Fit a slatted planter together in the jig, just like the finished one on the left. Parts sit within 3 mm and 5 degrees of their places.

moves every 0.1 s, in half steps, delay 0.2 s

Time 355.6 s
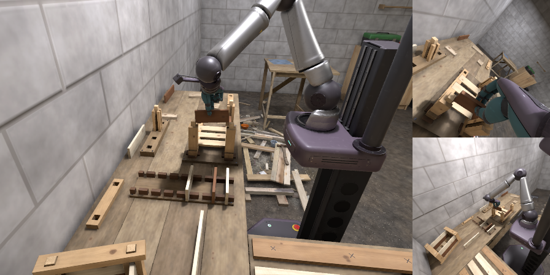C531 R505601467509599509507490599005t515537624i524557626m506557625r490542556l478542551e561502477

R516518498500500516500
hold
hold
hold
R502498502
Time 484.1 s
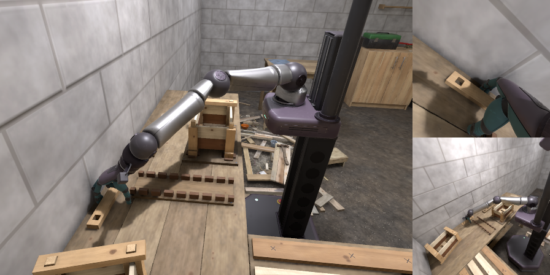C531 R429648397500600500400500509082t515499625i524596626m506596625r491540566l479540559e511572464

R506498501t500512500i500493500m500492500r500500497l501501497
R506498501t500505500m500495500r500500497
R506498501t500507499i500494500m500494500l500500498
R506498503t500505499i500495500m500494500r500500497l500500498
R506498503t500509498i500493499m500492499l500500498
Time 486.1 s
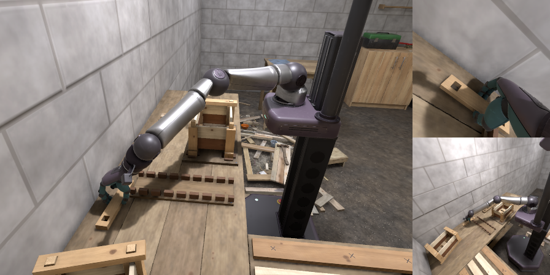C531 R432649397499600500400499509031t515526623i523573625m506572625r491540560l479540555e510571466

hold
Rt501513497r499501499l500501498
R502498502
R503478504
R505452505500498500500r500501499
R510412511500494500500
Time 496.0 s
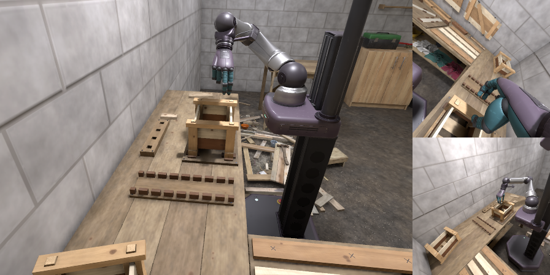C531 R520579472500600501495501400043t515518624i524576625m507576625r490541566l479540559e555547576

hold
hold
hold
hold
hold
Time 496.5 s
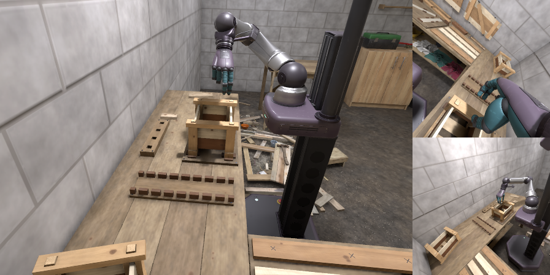C531 R520579472500600501495501400043t515518624i524576625m507576625r490541566l479540559e555547576

done
